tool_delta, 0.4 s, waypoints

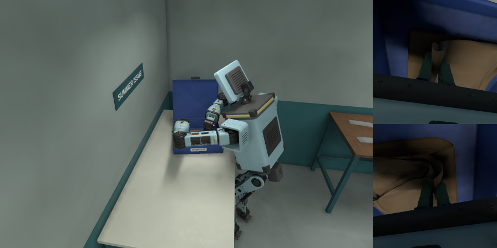R 168 1236 1600, -5 99 16, 4 16 -99, 8. L -14 1237 1609, -1 99 16, 2 -16 99, 13. Base. Camera 1292, 0 55 84, 100 -1 0

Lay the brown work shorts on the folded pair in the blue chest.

R501504501499500500497 L499497501501500500495 B500500500
